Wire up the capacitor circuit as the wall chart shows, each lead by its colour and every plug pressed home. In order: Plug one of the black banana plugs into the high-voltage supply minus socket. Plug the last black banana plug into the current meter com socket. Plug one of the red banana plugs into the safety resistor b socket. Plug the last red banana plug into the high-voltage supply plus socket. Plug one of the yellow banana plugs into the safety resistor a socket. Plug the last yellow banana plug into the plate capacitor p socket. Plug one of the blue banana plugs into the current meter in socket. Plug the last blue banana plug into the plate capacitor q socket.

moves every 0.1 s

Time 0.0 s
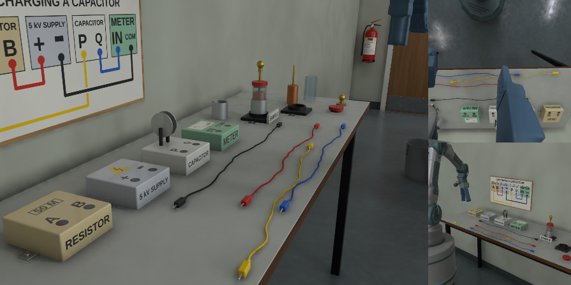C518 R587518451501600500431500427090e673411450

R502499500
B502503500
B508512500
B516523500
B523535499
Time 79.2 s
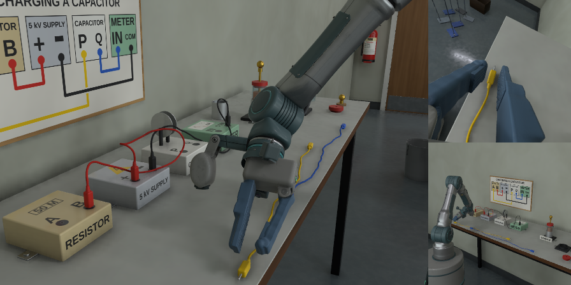C518 R513589392472565429406495533023e597479437

R501498500500500500500
hold
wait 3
R501500500
R501501500
hold
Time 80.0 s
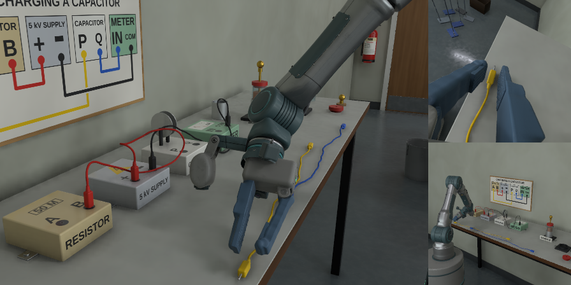C518 R513590392472565429406495533023e597479437

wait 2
R501499500
R501501500
R502504500499501501500
R502505499
R502505500
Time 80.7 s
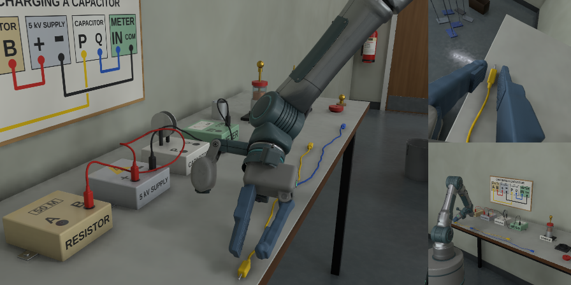C518 R513591392471564429406495533023e596480437

R501504500
R501505500
R501504500
R502504500
R502503500
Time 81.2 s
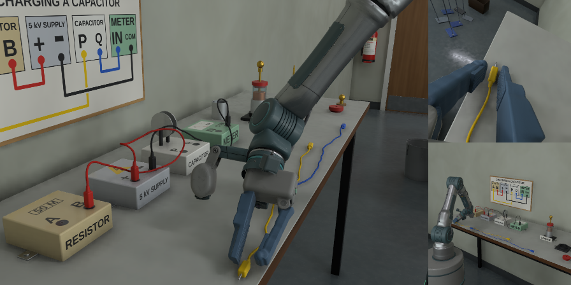C518 R513594392471564429406495533023e594481437

R502504500
R501503500
R501503500
R501499500
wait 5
R501499500500500500477
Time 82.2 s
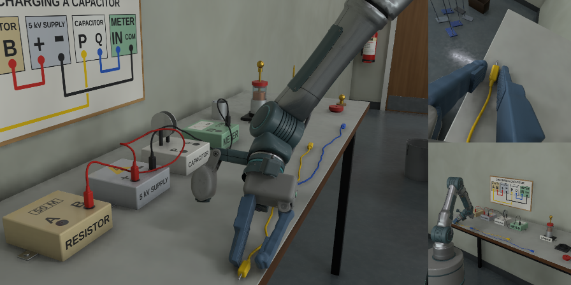C518 R513595392471564429406495533023e593481437

hold
hold
hold
hold
hold
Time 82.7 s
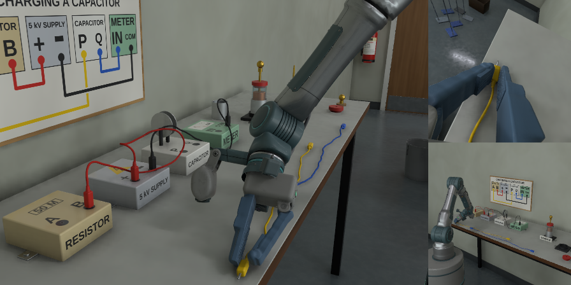C518 R513595392471564429406495533011e593481437

R501498500
R501494500
R501488500
R502481500
R502478500
